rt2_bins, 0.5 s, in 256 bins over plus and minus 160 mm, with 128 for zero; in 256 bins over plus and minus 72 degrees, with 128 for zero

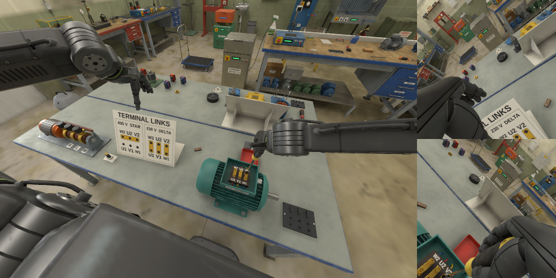R 450 -41 397, -3 2 -100, 98 18 -2, 21, tips 12 21 104, 18 52 104, 4 56 104, -11 50 102, -23 52 92. L 443 369 528, 0 0 -100, -98 -21 0, 81, tips 13 10 103, 18 -89 104, 3 -90 105, -11 -90 102, -24 -88 86. Base. Camera 125 25 802, 61 21 -76, 33 -94 0

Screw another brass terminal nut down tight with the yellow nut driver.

0 130 129 138 128 127 80 236 128 128 128 128 128 128 128 129 128 128 128 128 128 128 128 128 129 128 128 128 128 0 128 128 128 128 128 128 128 128 128 128 128 128 128 128 128 128 128 128
